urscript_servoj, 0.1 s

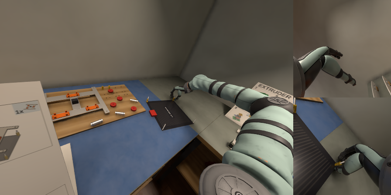R joints 88 118 -88 81 135 -47 -4, 500 -644 29, 0 0 -100, 99 -16 0, 22, tips 13 22 104, 20 56 105, 5 57 105. L joints 90 121 -37 113 84 -57 66, 556 429 355, 69 13 -71, -70 -12 -70, 79, tips 12 7 104, 18 -85 106, 3 -85 105. Torso joints 91. Base. Head -42 20. Camera 251 -63 376, 53 -63 -57, -63 -74 23
servoj([1.5392, 2.0562, -1.5419, 1.4072, 2.3638, -0.8219, -0.0631]) # right
rq_move(186) # right
set_thumb([0.013, 0.022, 0.104]) # right
set_index([0.020, 0.056, 0.105]) # right
set_middle([0.005, 0.057, 0.105]) # right
servoj([1.5734, 2.1179, -0.6459, 1.9703, 1.4723, -0.9992, 1.1569]) # left
rq_move(4) # left
set_thumb([0.012, 0.007, 0.104]) # left
set_index([0.018, -0.085, 0.106]) # left
set_middle([0.003, -0.085, 0.105]) # left
set_torso([0.091])
set_base([0.000, 0.000, 0.0000])
set_head([-0.7318, 0.3487])

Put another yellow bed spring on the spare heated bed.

servoj([1.5400, 2.0568, -1.5392, 1.4067, 2.3630, -0.8259, -0.0603]) # right
rq_move(185) # right
set_thumb([0.013, 0.023, 0.104]) # right
set_index([0.020, 0.057, 0.105]) # right
set_thumb([0.012, 0.007, 0.105]) # left
set_index([0.018, -0.085, 0.105]) # left
set_middle([0.004, -0.085, 0.105]) # left
set_base([0.000, 0.000, -0.0003])
